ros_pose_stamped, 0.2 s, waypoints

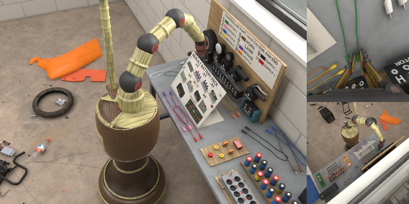R 660 261 22, 12 -8 -99, 49 87 -1, 12. Base. Camera -317 -1193 1483, 26 64 -72, 93 -37 1
pose: {position: {x: 0.6597, y: 0.2615, z: 0.0224}, orientation: {x: 0.252, y: 0.965, z: -0.024, w: 0.071}}
gripper: {position: 0.0123}
base: {forward: 0.0000, left: 0.0000, turn_left: 0.000}

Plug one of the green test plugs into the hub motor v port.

pose: {position: {x: 0.6597, y: 0.2620, z: 0.0381}, orientation: {x: 0.252, y: 0.965, z: -0.023, w: 0.071}}
gripper: {position: 0.0060}
base: {forward: 0.0006, left: -0.0006, turn_left: 0.001}
